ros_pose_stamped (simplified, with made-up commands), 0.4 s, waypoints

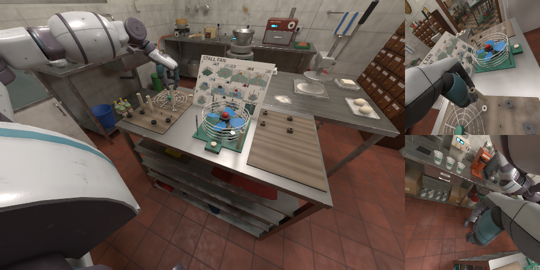R 620 -439 284, 0 0 -100, -100 9 0, 36, tips 21 30 153, 30 86 155, 6 86 155. L 579 651 181, 0 0 -100, -75 66 0, 3, tips 21 -43 152, 24 -76 154, 9 -56 78. Base. Head 45 45. Camera 216 58 496, 50 50 -70, 71 -71 0
right_pose: {position: {x: 0.6203, y: -0.4392, z: 0.2840}, orientation: {x: -0.676, y: 0.737, z: 0.000, w: 0.001}}
right_gripper: {position: 0.0355}
right_thumb: {thumb_x: 0.0214, thumb_y: 0.0299, thumb_z: 0.1529}
right_index: {index_x: 0.0299, index_y: 0.0857, index_z: 0.1549}
right_middle: {middle_x: 0.0057, middle_y: 0.0858, middle_z: 0.1547}
left_pose: {position: {x: 0.5792, y: 0.6506, z: 0.1811}, orientation: {x: -0.415, y: 0.910, z: -0.001, w: 0.002}}
left_gripper: {position: 0.0026}
left_thumb: {thumb_x: 0.0215, thumb_y: -0.0427, thumb_z: 0.1524}
left_index: {index_x: 0.0238, index_y: -0.0757, index_z: 0.1540}
left_middle: {middle_x: 0.0086, middle_y: -0.0557, middle_z: 0.0784}
base: {forward: 0.0000, left: 0.0000, turn_left: 0.000}
head: {pan: 0.783, tilt: 0.780}

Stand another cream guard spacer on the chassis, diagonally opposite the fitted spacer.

right_pose: {position: {x: 0.6197, y: -0.4392, z: 0.2844}, orientation: {x: -0.676, y: 0.737, z: 0.001, w: 0.002}}
right_gripper: {position: 0.0356}
right_thumb: {thumb_x: 0.0207, thumb_y: 0.0302, thumb_z: 0.1530}
right_index: {index_x: 0.0300, index_y: 0.0858, index_z: 0.1550}
right_middle: {middle_x: 0.0056, middle_y: 0.0856, middle_z: 0.1547}
left_pose: {position: {x: 0.6897, y: 0.5451, z: 0.2376}, orientation: {x: -0.419, y: 0.908, z: -0.005, w: 0.003}}
left_gripper: {position: 0.0000}
left_thumb: {thumb_x: 0.0234, thumb_y: -0.0586, thumb_z: 0.1472}
left_index: {index_x: 0.0265, index_y: -0.0607, index_z: 0.1489}
left_middle: {middle_x: 0.0086, middle_y: -0.0558, middle_z: 0.0783}
base: {forward: 0.0000, left: 0.0001, turn_left: 0.000}
head: {pan: 0.781, tilt: 0.780}
